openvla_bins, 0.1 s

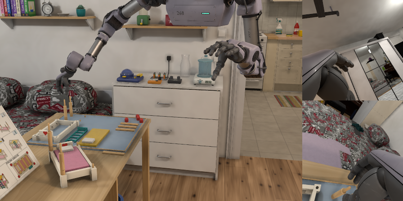R -498 -47 1894, 3 96 27, -80 -14 58, 30, tips 15 24 124, 23 70 125, 5 69 125, -11 40 66, -27 38 59. L 203 -119 1111, -63 68 -38, 27 65 71, 96, tips 15 12 123, 26 -105 124, 5 -106 125, -16 -106 122, -40 -102 103. Base. Camera 679, 0 -96 -28

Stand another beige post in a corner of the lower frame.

126 133 136 128 131 130 81 128 128 128 128 128 128 128 128 128 128 128 128 128 128 128 128 128 128 128 128 128 255 128 128 128 128 128 128 128 128 128 128 128 128 128 128 128 128 128 128
